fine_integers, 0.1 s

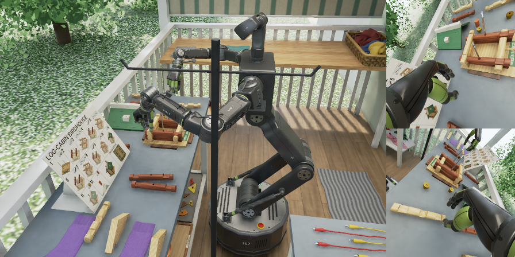R 487 -203 118, 0 6 -100, 13 99 6, 36, tips 15 21 125, 24 72 125, 7 73 125, -10 41 66, -21 39 60. L 505 330 171, -6 5 -100, -71 70 8, 37, tips 15 -21 124, 24 -73 125, 6 -73 125, -10 -40 66, -21 -39 60. Base. Camera 59 1535 942, 16 -83 -53, -98 -17 -3
48691,-20254,11810,-2096,-31245,-948,3598,1545,2149,12459,2357,7231,12528,655,7261,12487,-977,4067,6565,-2138,3871,5987,50542,32987,17135,11973,-28605,-1135,3655,1454,-2101,12383,2409,-7254,12521,632,-7258,12492,-974,-4002,6569,-2136,-3869,5979,0,0,0

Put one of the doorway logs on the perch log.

47514,-19876,9608,87,-31316,-440,3634,1549,2150,12463,2362,7184,12530,649,7300,12481,-982,4072,6490,-2117,3867,5991,49732,36719,16407,9564,-29496,-1475,3697,1465,-2107,12384,2354,-7328,12525,630,-7251,12493,-978,-3996,6559,-2114,-3864,5985,-4,6,2
